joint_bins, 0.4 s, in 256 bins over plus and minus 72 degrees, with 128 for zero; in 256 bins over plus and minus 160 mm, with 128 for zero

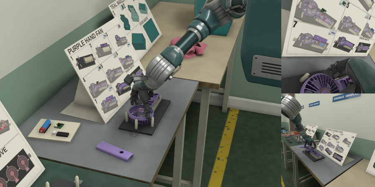R joints 59 49 -101 108 -158 82 -60, 473 -209 63, 0 0 -100, 75 -67 0, 95, tips 15 -8 124, 24 102 125, 6 101 126, -10 39 64, -21 39 58. Torso joints 828. Base. Camera -3 941 783, 34 -82 -47, -92 -39 1

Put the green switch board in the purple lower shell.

129 129 129 130 129 129 127 253 128 128 128 128 128 128 128 128 128 128 129 130 128 128 129 128 128 128 128
